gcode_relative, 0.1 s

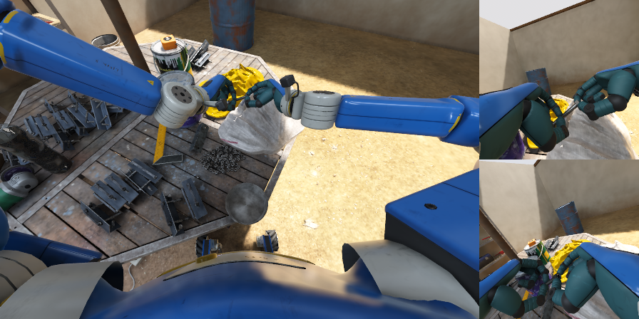R 545 -50 299, 22 88 -42, 96 -28 -7, 2, tips 17 33 106, 18 58 108, 7 43 69. L 555 -22 279, 23 -58 -78, -95 5 -32, 0, tips 18 -38 107, 19 -53 109, 7 -45 62. Camera 122 -6 635, 53 -4 -85, -7 -100 0

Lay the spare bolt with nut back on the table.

T1 G91 G1 X-0.8 Y0.3 Z-0.5 A1.4 B5.5 C-2.7 S1.2
T2 G91 G1 X0.0 Y0.1 Z0.0
